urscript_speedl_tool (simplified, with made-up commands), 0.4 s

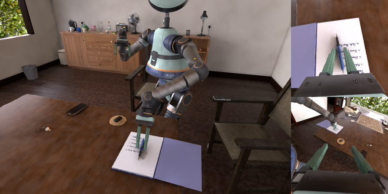R -156 295 1188, 10 45 -89, -98 -11 -16, 80. L -19 581 602, -14 80 -58, -96 3 27, 27. Camera 608, 0 47 88, 100 0 0

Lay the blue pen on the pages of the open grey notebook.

right: speedl(in_tool([0.000, 0.000, 0.000, 0.00, 0.00, 0.00]), a=5)
right: rq_move(0)
left: speedl(in_tool([0.048, -0.016, -0.155, 0.00, 0.00, 0.00]), a=5)
left: rq_move(63)
